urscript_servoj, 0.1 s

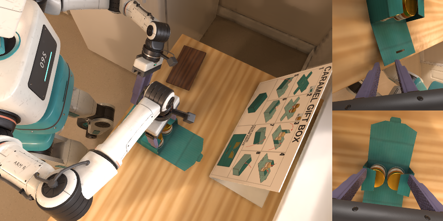R joints 113 28 -112 93 -70 78 -92, 485 -128 78, 1 0 -100, -50 -87 -1, 104. L joints 58 30 -56 99 99 -89 32, 382 9 38, -32 -56 -77, -39 -66 64, 38. Torso joints 310. Base. Camera 526 -416 925, -4 39 -92, 100 3 -3
servoj([1.9752, 0.4899, -1.9624, 1.6149, -1.2209, 1.3686, -1.5990]) # right
rq_move(48) # right
servoj([1.0101, 0.5162, -0.9713, 1.7220, 1.7292, -1.5559, 0.5542]) # left
rq_move(180) # left
set_torso([0.310])
set_base([0.000, 0.000, 0.0000])

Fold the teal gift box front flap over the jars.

servoj([1.9742, 0.4901, -1.9635, 1.6151, -1.2213, 1.3680, -1.5991]) # right
servoj([0.9541, 0.5276, -0.9496, 1.7052, 1.7646, -1.5220, 0.5002]) # left
set_base([0.000, 0.000, 0.0003])
